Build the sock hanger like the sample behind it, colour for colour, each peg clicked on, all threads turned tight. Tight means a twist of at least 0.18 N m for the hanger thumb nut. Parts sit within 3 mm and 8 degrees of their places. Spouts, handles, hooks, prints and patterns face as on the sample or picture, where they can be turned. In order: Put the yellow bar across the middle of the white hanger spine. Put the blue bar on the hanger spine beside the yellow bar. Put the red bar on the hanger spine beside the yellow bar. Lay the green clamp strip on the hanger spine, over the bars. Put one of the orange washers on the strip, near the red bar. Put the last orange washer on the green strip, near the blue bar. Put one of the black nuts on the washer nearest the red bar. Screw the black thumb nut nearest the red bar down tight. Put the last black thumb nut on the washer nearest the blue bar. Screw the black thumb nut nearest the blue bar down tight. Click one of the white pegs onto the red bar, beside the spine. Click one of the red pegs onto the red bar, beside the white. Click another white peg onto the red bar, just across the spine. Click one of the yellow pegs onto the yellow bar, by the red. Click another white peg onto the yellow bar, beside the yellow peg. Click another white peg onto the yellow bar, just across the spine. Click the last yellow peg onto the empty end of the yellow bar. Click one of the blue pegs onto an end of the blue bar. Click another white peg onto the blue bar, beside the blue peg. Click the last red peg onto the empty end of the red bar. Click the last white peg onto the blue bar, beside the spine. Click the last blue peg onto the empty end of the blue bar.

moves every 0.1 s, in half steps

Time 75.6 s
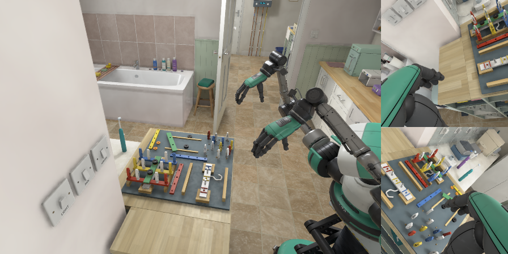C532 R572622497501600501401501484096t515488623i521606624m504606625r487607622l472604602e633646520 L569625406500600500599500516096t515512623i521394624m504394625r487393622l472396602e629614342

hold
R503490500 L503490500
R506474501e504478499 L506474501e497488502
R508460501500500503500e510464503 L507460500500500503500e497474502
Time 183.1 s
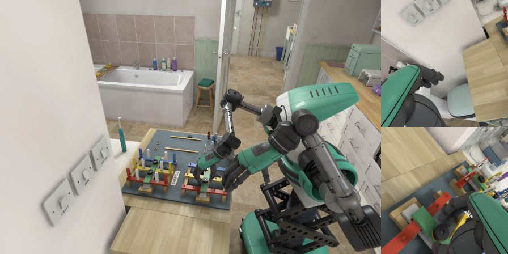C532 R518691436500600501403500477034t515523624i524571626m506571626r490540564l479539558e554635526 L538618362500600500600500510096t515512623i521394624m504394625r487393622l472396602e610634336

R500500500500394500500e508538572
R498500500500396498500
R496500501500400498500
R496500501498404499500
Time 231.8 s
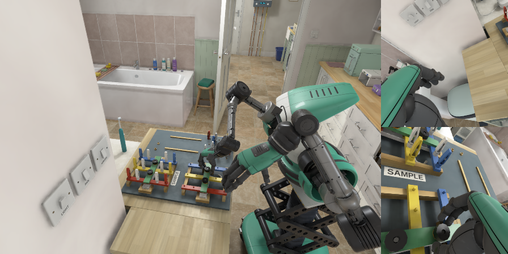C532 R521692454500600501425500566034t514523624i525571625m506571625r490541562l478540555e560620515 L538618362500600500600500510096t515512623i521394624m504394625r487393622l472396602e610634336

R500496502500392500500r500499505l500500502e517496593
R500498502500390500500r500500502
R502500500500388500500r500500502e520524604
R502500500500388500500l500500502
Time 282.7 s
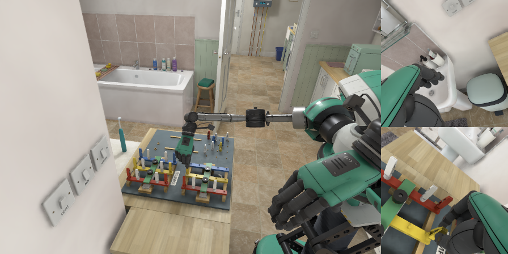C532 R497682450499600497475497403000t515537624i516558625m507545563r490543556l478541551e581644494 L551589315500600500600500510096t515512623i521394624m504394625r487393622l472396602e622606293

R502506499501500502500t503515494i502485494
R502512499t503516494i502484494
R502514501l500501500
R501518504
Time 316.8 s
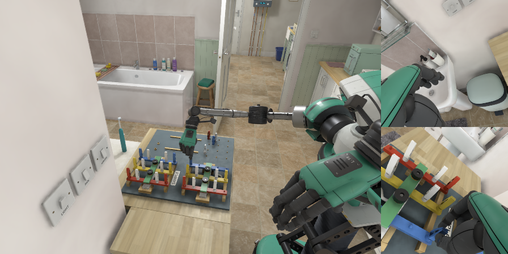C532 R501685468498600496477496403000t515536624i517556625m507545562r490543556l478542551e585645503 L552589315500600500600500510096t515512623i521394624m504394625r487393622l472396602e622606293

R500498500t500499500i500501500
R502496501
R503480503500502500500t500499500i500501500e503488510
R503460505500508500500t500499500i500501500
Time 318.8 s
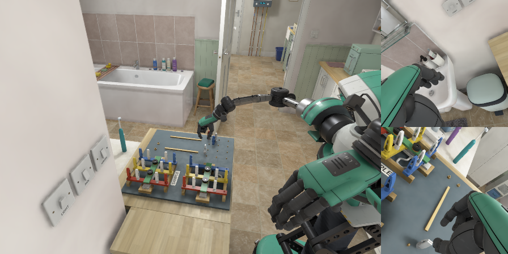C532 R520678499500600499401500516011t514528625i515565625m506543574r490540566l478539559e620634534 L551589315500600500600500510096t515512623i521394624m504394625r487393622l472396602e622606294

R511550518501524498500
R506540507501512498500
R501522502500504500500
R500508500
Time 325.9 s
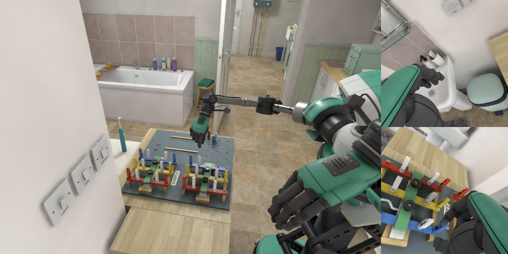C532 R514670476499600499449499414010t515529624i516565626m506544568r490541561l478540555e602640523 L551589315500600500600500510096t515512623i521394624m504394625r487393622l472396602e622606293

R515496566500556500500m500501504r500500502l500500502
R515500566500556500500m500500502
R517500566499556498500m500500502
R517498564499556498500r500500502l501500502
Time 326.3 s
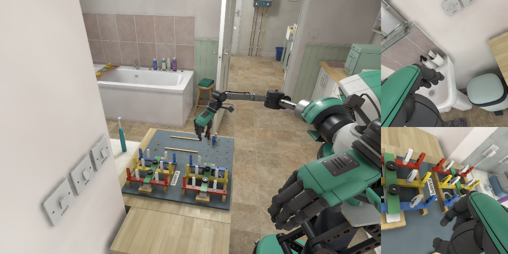C532 R517669488499600500422499437011t515529624i516566626m506544572r490541563l478540557e615635532 L551589315500600500600500510096t515512623i521394624m504394625r487393622l472396602e622606293

R515498564500556500500m500500502
R515500566500556500500r500500502
R515502566499556498500
R515500566499556498500r500499501l500499501
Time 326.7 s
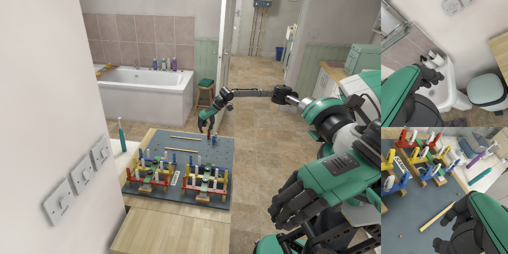C532 R521669504500600500402500480011t515528624i515566626m506543574r490541565l479540559e625630536 L551589315500600500600500510096t515512623i521394624m504394625r487393622l472396602e622606293

R517500566499556498500r500499501
R517500566500556500500
R515500566500556500500
R515500566499556498500
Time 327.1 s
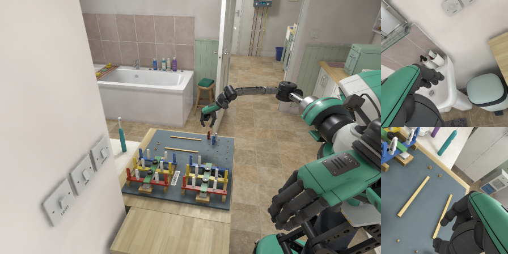C532 R524670519500600499402500521011t515528624i515566626m506544574r490540566l478539560e630627537 L551589315500600500600500510096t515512623i521394624m504394625r487393622l472396602e622606293

R517504566499554498500
R517514564501554498500
R513528559501550498500
R509548543500536500500
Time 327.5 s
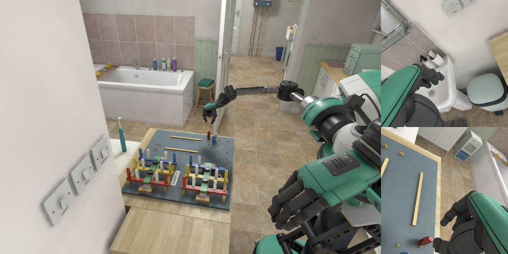C532 R527673532501600499418501557011t515528624i515566626m506544574r490540566l478539560e631626538 L551589315500600500600500510096t515512623i521394624m504394625r487393622l472396602e622606293

R507564527500522500500
R504558514502512499500
R501542502
R499520498500500500500
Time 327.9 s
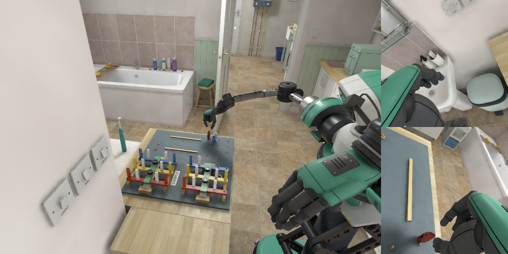C532 R528684536501600500425501566011t515528624i515566626m506544574r490540566l478539560e631628537 L551589315500600500600500510096t515512623i521394624m504394625r487393622l472396602e622606293

R500506500
hold
R502500499
R501502498
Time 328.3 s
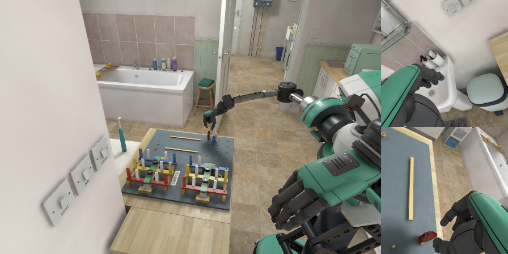C532 R528685536501600499425501566011t515528624i515566626m506544574r490540566l478539560e631628537 L551589315500600500600500510096t515512623i521394624m504394625r487393622l472396602e622606293

R499516498500498500500
R498530499500496500500t500503500i500496500
R500536500t500505500i500494500
R500532500t500505500i500494500
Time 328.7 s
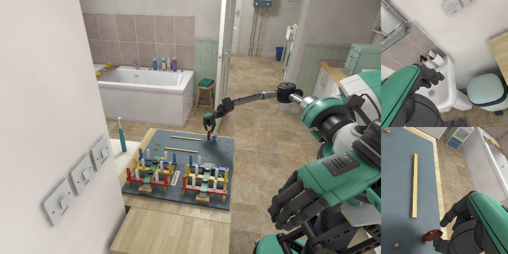C532 R528691536501600499423501564007t515531624i515563626m506544574r490540566l478539560e630629537 L551589315500600500600500510096t515512623i521394624m504394625r487393622l472396602e622606293

R500518500t500505500i500493500
Rt500504500i501493500
R502500499t500504500i501493500
Rt500503499i501495498
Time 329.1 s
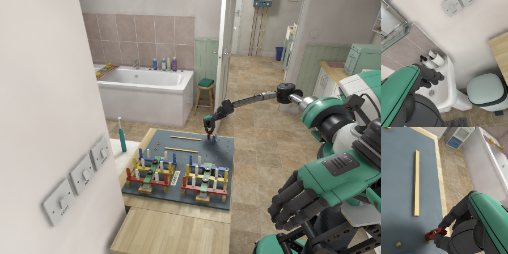C532 R528693536501600499423501564001t515534625i516557627m506544574r490540566l478539560e630629537 L551589315500600500600500510096t515512623i521394624m504394625r487393622l472396602e622606293

Rt501507497i502492496m500500498r500500499l501501498
Rt501512496i502488495m500500497r500500497
R500496500t502514496m500500497l501501497
R500478500t501513496m500500497r500500497
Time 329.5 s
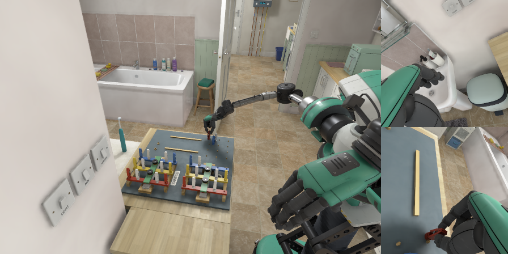C532 R528693535501600499423501564000t515535624i516556626m507544572r490540564l479540558e630629537 L551589315500600500600500510096t515512623i521394624m504394625r487393622l472396602e622606293

R501454496500498500500m500500497r500500497l501500498
R502428483500492500500m500500497l500500498
R504412468500484500500t502511496i502487495m500500497r500500497l500500498
R507414447500472500500
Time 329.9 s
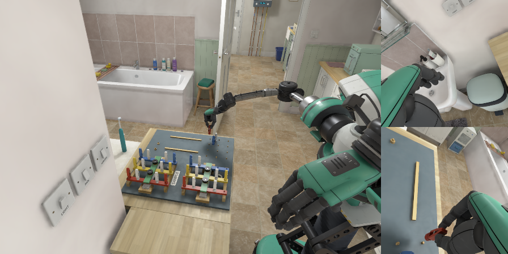C532 R529679532501600500420501560000t515536624i516556626m507544568r490540561l479540555e632626538 L551589315500600500600500510096t515512623i521394624m504394625r487393622l472396602e622606293

R507426426500460500500m500500497r500501497l500501498
R509444409499452502500
R508460399499448502500t502512496i502488496m500500497r500501498l500501498
R509474392498444501500
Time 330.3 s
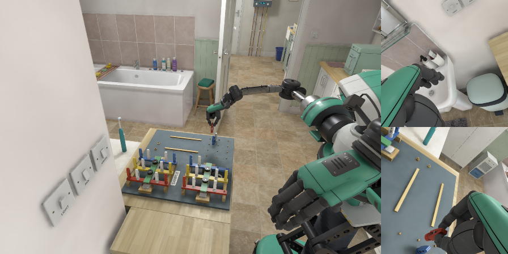C532 R530667514500600500405500530000t515535624i516556626m507544565r490541558l478541553e634624538 L551589315500600500600500510096t515512623i521394624m504394625r487393622l472396602e622606293

R508484388498442501500
R507490386498442501500m500501499r500501499l500501499
R507496386500442500500
R507500386499440502500e461520492
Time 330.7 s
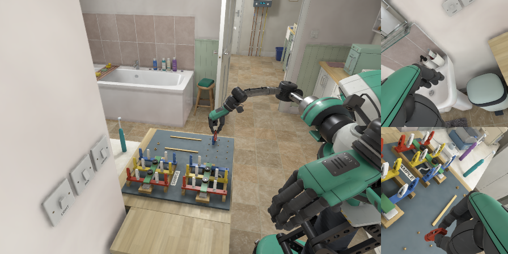C532 R532664490500600500401500487000t515535624i516556626m507545563r490542557l478542551e629627537 L551589315500600500600500510096t515512623i521394624m504394625r487393622l472396602e622606293

R509500386499442502500r500501499e458518488
R509498386498442501500e448524483
R510500388500442500500
R508500388498442501500
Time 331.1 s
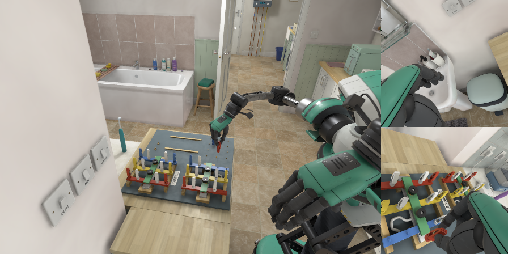C532 R534664468499600499413499451000t515535624i516556626m507545563r490542556l478542551e618632533 L551588315500600500600500510096t515512623i521394624m504394625r487393622l472396602e622606294

R508500388499442502500
R508502390499442502500
R509506392500444500500
R510518396500448500500
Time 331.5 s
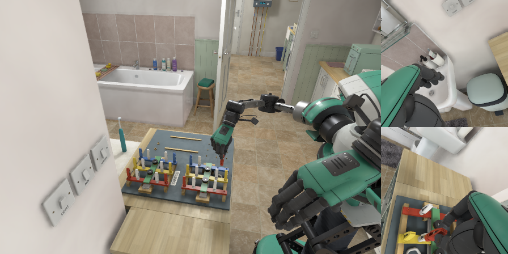C532 R536665441499600498446498416000t515535624i516556626m507545563r490542556l478542551e602640523 L551589315500600500600500510096t515512623i521394624m504394625r487393622l472396602e622606294

R508530405499452502500
R507546424498460501500
R506558443498470501500e474524465
R504556468498484501500
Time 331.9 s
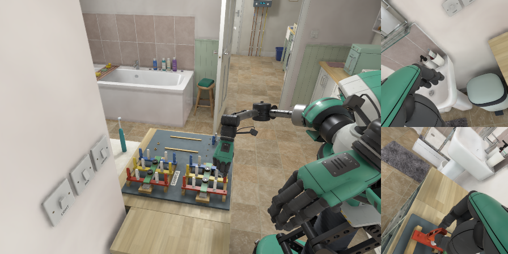C532 R538672425499600498471498404000t515535624i516556626m507545563r490542556l478542551e593646513 L551589315500600500600500510096t515512623i521394624m504394625r487393622l472396602e622606294

R503544487501494502500
R499524498501498502500
R500506500
hold
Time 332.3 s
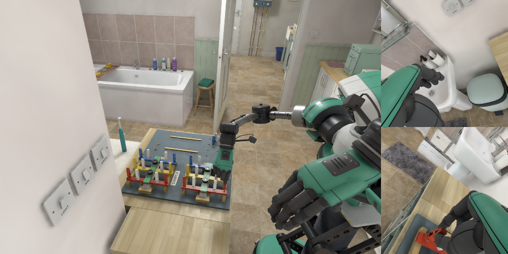C532 R538680422498600498477497403000t515535624i516556626m507545563r490542556l478542551e593648512 L551589315500600500600500510096t515512623i521394624m504394625r487393622l472396602e622606294

hold
R500504500499500498500
R500510500
R502514499
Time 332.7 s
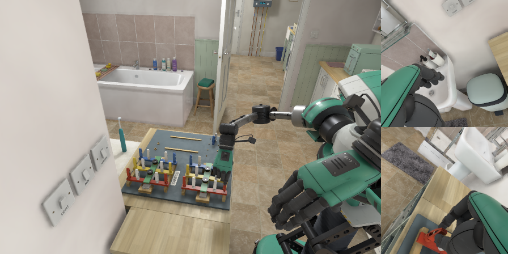C532 R538681422499600497477497403000t515535624i516556626m507545563r490542556l478542551e593648512 L551589315500600500600500510096t515512623i521394624m504394625r487393622l472396602e622606294

R502512499
hold
hold
hold
R501506502498502501500t503515495i503485494
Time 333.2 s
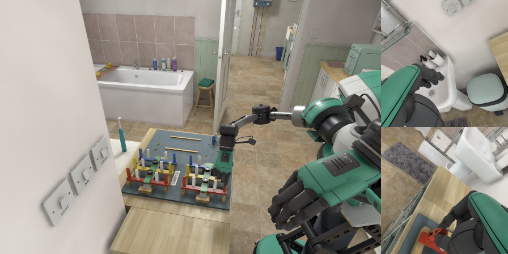C532 R538682422499600497477497403000t515535624i516556626m507545563r490542556l478542551e593649512 L551589315500600500600500510096t515512623i521394624m504394625r487393622l472396602e622606294

R501512502t503516494i503484493
R501514504
R501516504i502484493
R501520504
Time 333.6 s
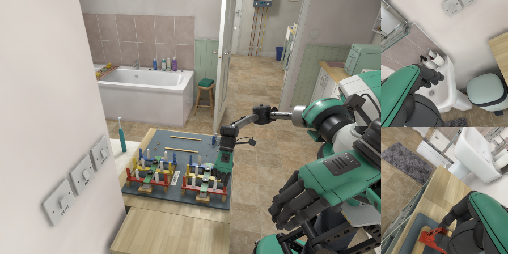C532 R538684423498600496476496403000t515536624i516556625m507545563r490542556l478542551e594649513 L552588315500600500600500510096t515512623i521394624m504394625r487393622l472396602e622606294

R501524502
R499526504501500498500
R499526504
hold
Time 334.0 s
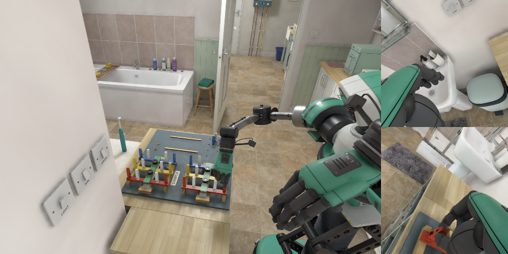C532 R538685423499600496476495403000t515536623i516556625m507545563r490542556l478542551e595650513 L552589315500600500600500510096t515512623i521394624m504394625r487393622l472396602e622606294

Rt501515495i503482493
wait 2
R501512502t501508498i502491497
R501500502500500500500t501500500i500499500
R500498500t500499500i500501500
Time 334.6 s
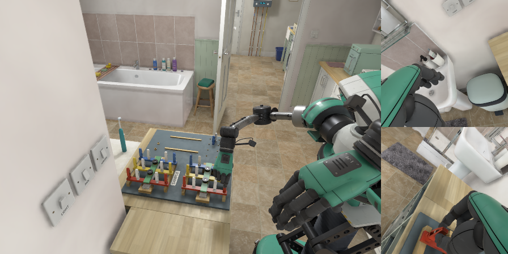C532 R538684423498600496476495403000t515536623i516557626m507545563r490542556l478542551e595650513 L552589315500600500600500510096t515512623i521394624m504394625r487393622l472396602e622606294

R501496502
R501478502500502500500
R500456508500504500500t500499500i500501500
R500434525500512500500t500494500i499507499m500500502r500499502l500499501
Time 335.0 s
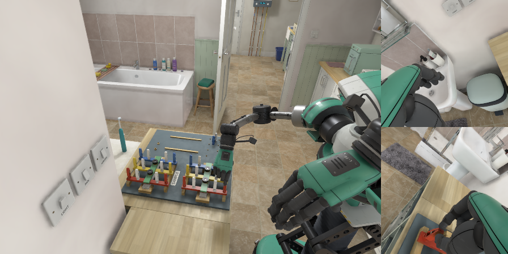C532 R538681423498600495475495403002t515535623i516558626m507545563r490542556l478542551e594649514 L551589315500600500600500510096t515512623i521394624m504394625r487393622l472396602e622606294

R501426543499522498500t500494501m500501504r500497503l501498505
R499430568499534498500m500499507r500498506l500499503e535458545
R502444586499544498500m500499504r500499504l501499505
R501460599501550498500t500499500m500498505r500500503l501499504
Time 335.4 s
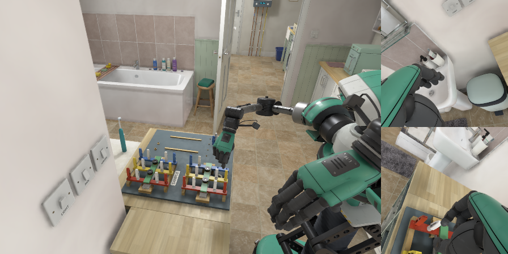C532 R538666437498600496452495412011t515529624i515566625m507544569r490540561l478540555e602640523 L551588315500600500600500510096t515512623i521394624m504394625r487393622l472396602e622606294

R503478605501552498500m499499504r500500502
R501488607501552498500r500500502l500499502
R499492608501554498500m500500502r500500502
R499498608501554498500m500501502r500500502l500500501
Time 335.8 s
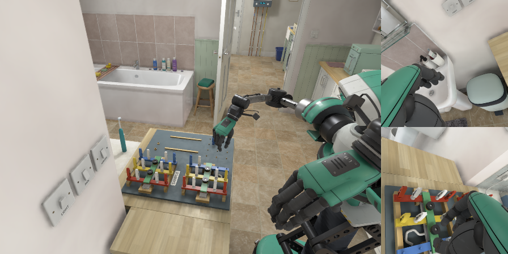C532 R538662460499600497422497437011t515529624i515566625m506543573r490540564l478539559e618633533 L551589315500600500600500510096t515512623i521394624m504394625r487393622l472396602e622606293

R501498607501554498500r500500502
R501500607501554498500
R501500607501554498500
R501500607501554498500
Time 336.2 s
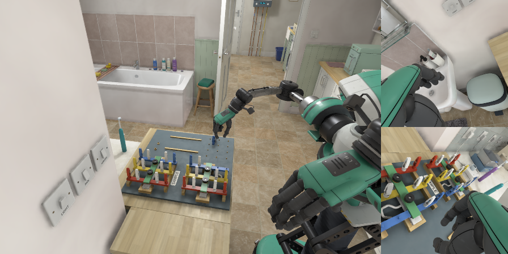C532 R538662480499600498405498468011t515529624i515566625m506544574r490540565l479539559e632625538 L551589315500600500600500510096t515512623i521394624m504394625r487393622l472396602e622606293

R499502608501554498500
R499506608502554499500
R500510603502552499500e527488501
R501518599501550498500
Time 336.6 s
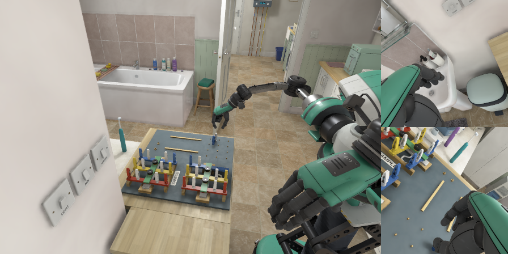C532 R538664506499600499401500513011t515529624i515566625m506544574r490540566l479539559e641620539 L551589315500600500600500510096t515512623i521394624m504394625r487393622l472396602e622606293

R502526593501548498500
R501540582501542498500
R500550572502536499500
R500562554502528499500
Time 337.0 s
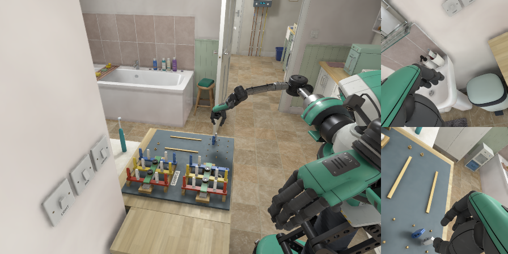C532 R538672524501600499410501544011t515529624i515566625m506544574r490540566l479539559e643619539 L551589315500600500600500510096t515512623i521394624m504394625r487393622l472396602e622606294

R500566537502518499500
R501558518500510500500
R500544508
R500522500
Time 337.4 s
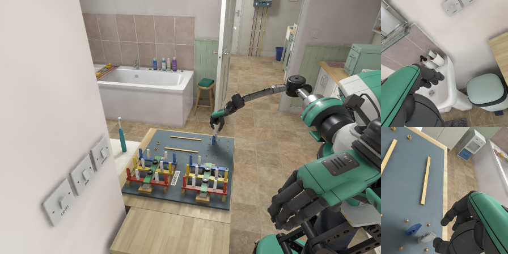C532 R538683529501600499414501552011t515529624i515566625m506544574r490540566l479539559e641620539 L551589315500600500600500510096t515512623i521394624m504394625r487393622l472396602e622606294

R500506500502500499500
hold
hold
R501510498
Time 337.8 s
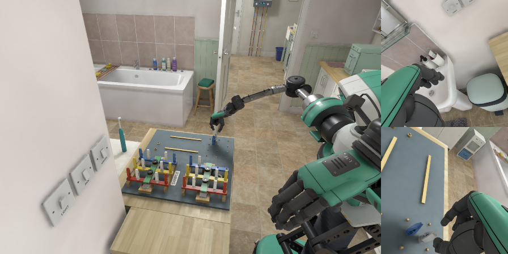C532 R538685529501600500415501552011t515529624i515566625m506544574r490540566l479539559e641620539 L551589315500600500600500510096t515512623i521394624m504394625r487393622l472396602e622606294

R501520498500498500500
R500528500500496500500
R500530500t500502500i500499500
R500526500t500504500i500496500
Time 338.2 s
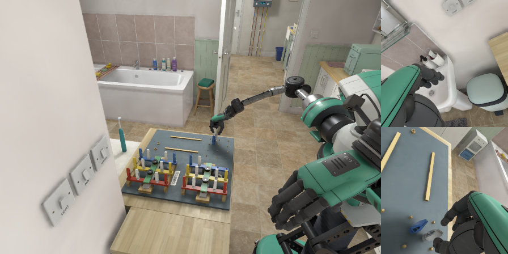C532 R538690529501600499414501550011t515529624i515566625m506544574r490540566l479539559e640621539 L551589315500600500600500510096t515512623i521394624m504394625r487393622l472396602e622606294

R500518500
R500508500t500503500i500496500
R500502500t500503500i500496500
Rt500503500i500496500
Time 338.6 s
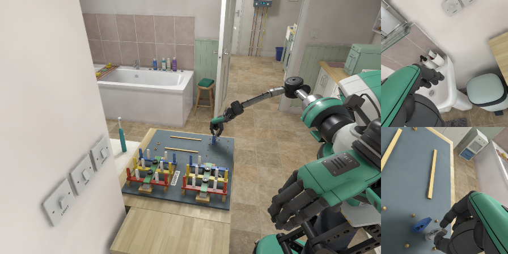C532 R538693529501600499414501550004t515533624i515561625m506544574r490540566l479539559e640622539 L551589315500600500600500510096t515512623i521394624m504394625r487393622l472396602e622606294

Rt500503500i500496500
Rt500503500i500496500
Rt500504500i500496500
Rt500503499i500497499
